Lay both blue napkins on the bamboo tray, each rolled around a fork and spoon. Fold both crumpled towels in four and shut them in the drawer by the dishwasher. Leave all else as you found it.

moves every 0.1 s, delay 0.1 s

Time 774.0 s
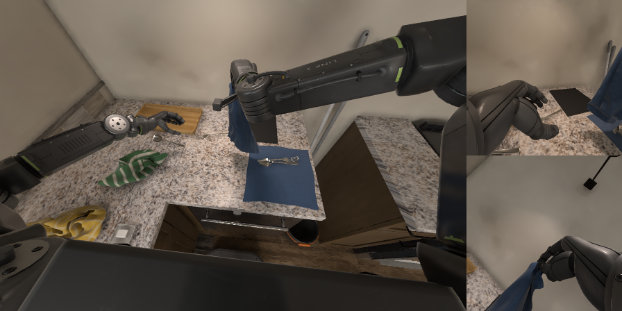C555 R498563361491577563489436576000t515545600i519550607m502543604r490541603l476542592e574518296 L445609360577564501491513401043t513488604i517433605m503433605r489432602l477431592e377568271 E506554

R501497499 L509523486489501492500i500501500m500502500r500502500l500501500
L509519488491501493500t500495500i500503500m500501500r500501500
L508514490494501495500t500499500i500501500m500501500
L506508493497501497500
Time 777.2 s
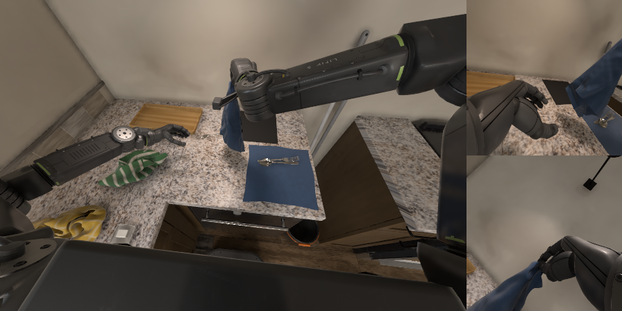C555 R498562361491577564489436576000t515545600i519550607m502543604r490541603l476542592e574518296 L448617355584554491490500401040t513486604i517435605m504434605r489434602l477432592e378573271 E506554

hold
hold
hold
hold
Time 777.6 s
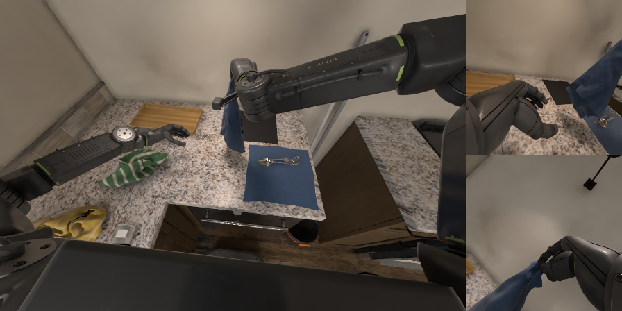C555 R498562361491577564489436576000t515545600i519550607m502543604r490541603l476542592e574518296 L448617355584554491490500401040t513486604i517435605m504434605r489434602l477432592e378573271 E506554

hold
hold
hold
hold
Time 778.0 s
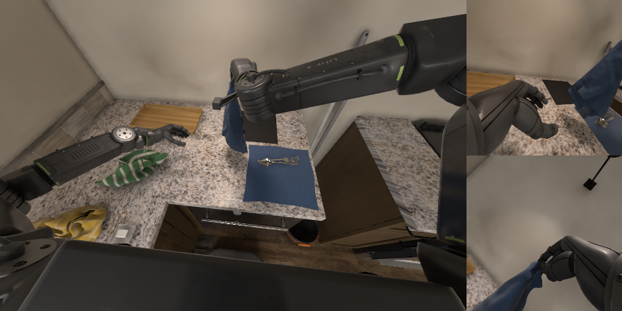C555 R498562361491577564489436576000t515545600i519550607m502543604r490541603l476542592e574518296 L448617355584554491490500401040t513486604i517435605m504434605r489434602l477432592e378573271 E506554

hold
hold
hold
hold
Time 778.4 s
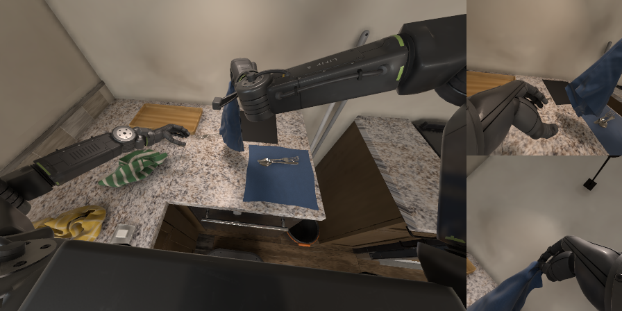C555 R498562361491577564489436576000t515545600i519550607m502543604r490541603l476542592e574518296 L448617355584554491490500401040t513486604i517435605m504434605r489434602l477432592e378573271 E506554

hold
hold
hold
hold
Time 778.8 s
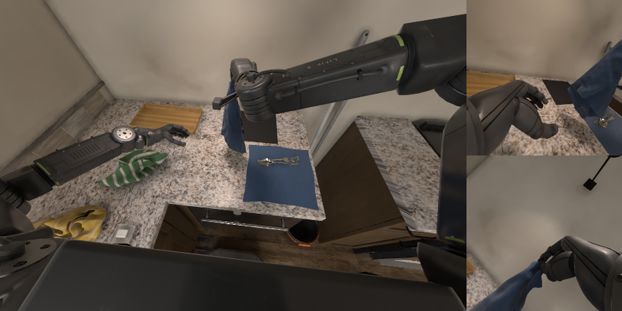C555 R498562361491577564489436576000t515545600i519550607m502543604r490541603l476542592e574518296 L448617355584554491490500401040t513486604i517435605m504434605r489434602l477432592e378573271 E506554

hold
hold
hold
hold
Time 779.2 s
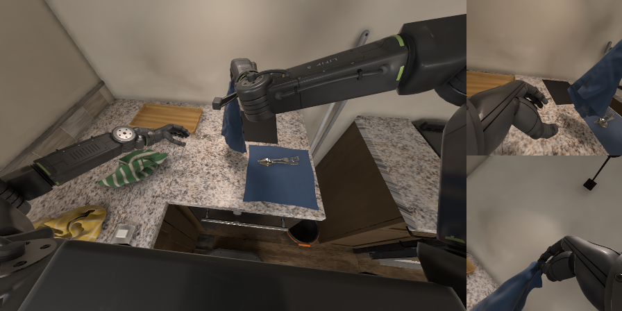C555 R498562361491577564489436576000t515545600i519550607m502543604r490541603l476542592e574518296 L448617355584554491490500401040t513486604i517435605m504434605r489434602l477432592e378573271 E506554

hold
hold
hold
hold
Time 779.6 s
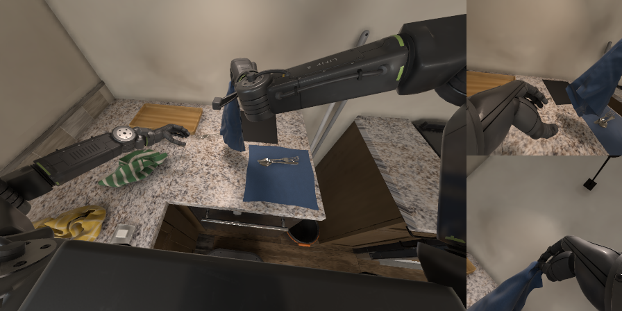C555 R498562361491577564489436576000t515545600i519550607m502543604r490541603l476542592e574518296 L448617355584554491490500401040t513486604i517435605m504434605r489434602l477432592e378573271 E506554

hold
hold
hold
hold
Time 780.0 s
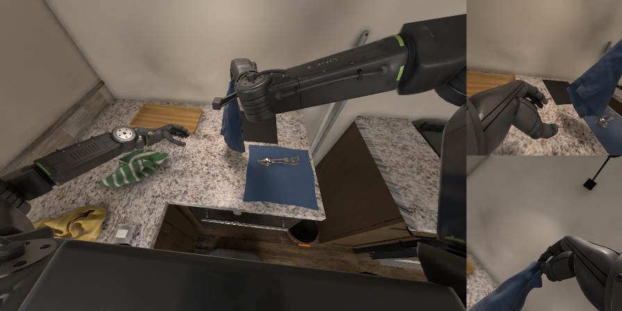C555 R498562361491577564489436576000t515545600i519550607m502543604r490541603l476542592e574518296 L448617355584554491490500401040t513486604i517435605m504434605r489434602l477432592e378573271 E506554

hold
hold
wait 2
R501499499500498500500 L502499499
R501499499500496500500 L503499500
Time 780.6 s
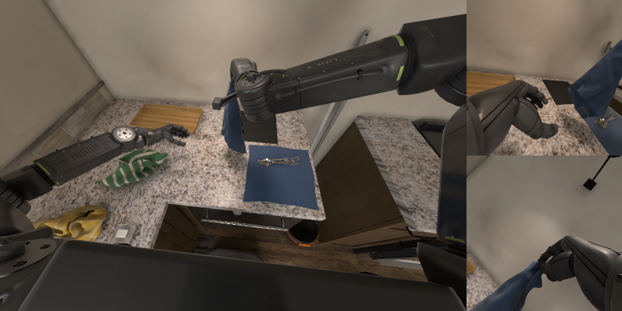C555 R498562361491577564489436576000t515545600i519550607m502543604r490541603l476542592e574518296 L448617355584554491490500401040t513486604i517435605m504434605r489434602l477432592e378573271 E506554

R501498499500492500500 L504498501
R501498500500490500500 L505498503t500499500i500501500r500501500
R501498500501488500500e513502495 L505498503t500499500m500501500
R501499500501488500500 L506498503t500499500
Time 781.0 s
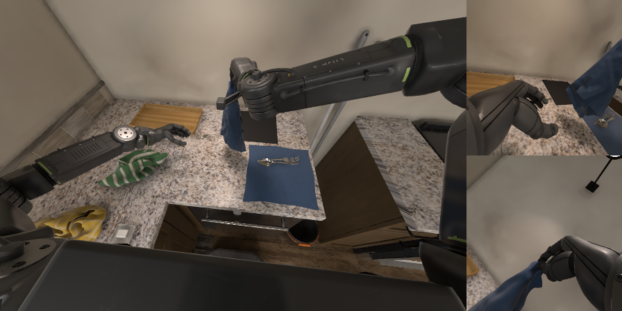C555 R498562361486577563483436575000t515545600i519550607m502543604r490541603l476542592e577518295 L449617355584554491490500401039t513486604i517435605m504434605r489434602l477432592e379574271 E506554

R501499500500487501500 L506498503t500501500
R501499500500487500500 L505498503t500501500l500501500
R501499501500487501500 L505498503t500501500
R501498501500487500500 L505498503t500499500
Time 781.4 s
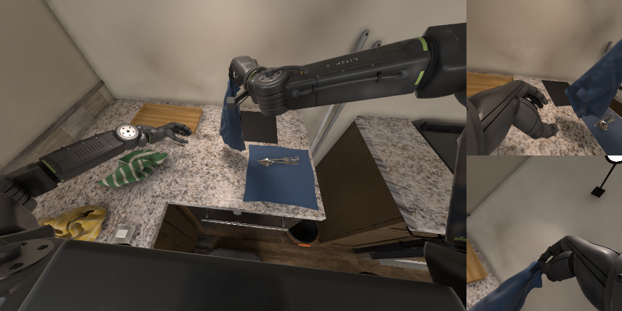C555 R497562362477577560473436572000t515545600i519550607m502543604r490541603l476542592e582519293 L450617357584554491490500401039t513486604i517435605m504435605r489435602l477433592e380574273 E506554

R501498500500487500500 L505498503t500499500
R501498500500488500500 L505498503
R500499500500488501500 L505498503
R500499501500487501500 L506498503i500501500r500501500
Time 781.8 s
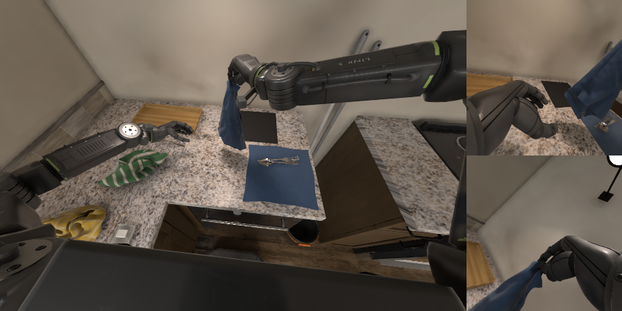C555 R497561362469577556462436567000t515545600i519550607m502543604r490541603l476542592e586521292 L452616358584554491490500401038t513486604i517435605m504435605r489435602l477433592e380574274 E506554

R501498501500487501500 L506498503m500501500
R501498501500487500500 L506498503500500501500m499500500l500501500
R501498500500487500500 L505498502m500501500
R500498500500487500500 L505498502
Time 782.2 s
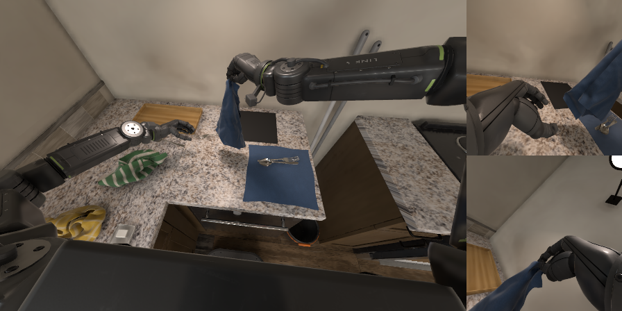C555 R496561363461577551453436561000t515545600i519550606m502543604r490541603l476542592e589524291 L453616360584554491490500401037t513486604i517436605m503436605r489435602l477434592e381575276 E506554

R500498500501487501500 L505498503
R500499501500488501500 L505498503t500499500i500501500
R501499501500488501500 L505498503
R501499501500488500500 L505498503
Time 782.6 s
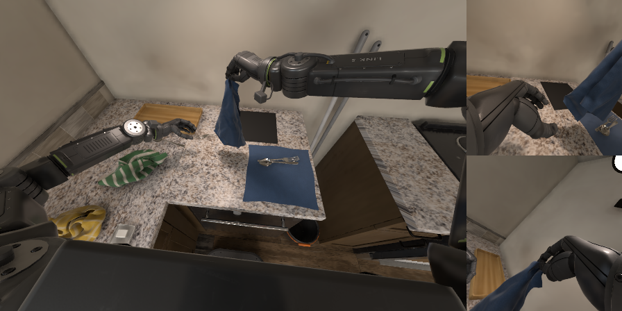C555 R496561363454576545445436553000t515545600i519550606m502543604r490541603l476542592e590526291 L455616361583554491489500401037t513486604i517437605m503436605r489436602l476434592e382575277 E506554

R500498501500488500500 L505498503
R500499500500489500500 L504498502r500501500
R500499500500492501500 L504498501
R501499499500494501500
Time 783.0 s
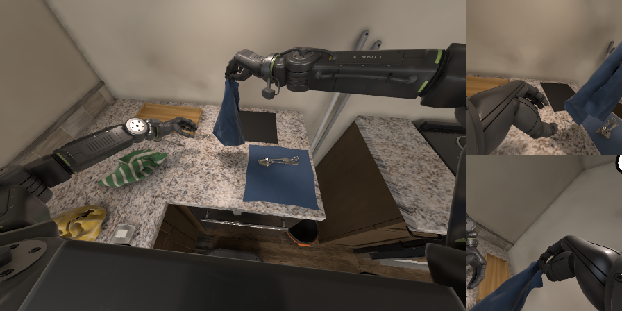C555 R495561364448577538438436545000t515545600i519550606m502543604r490541603l476542592e590528292 L456615362583554491490500401036t513485604i517437605m503436605r489436602l476434592e383575279 E506554

R501499499
L502499499
hold
L501499499
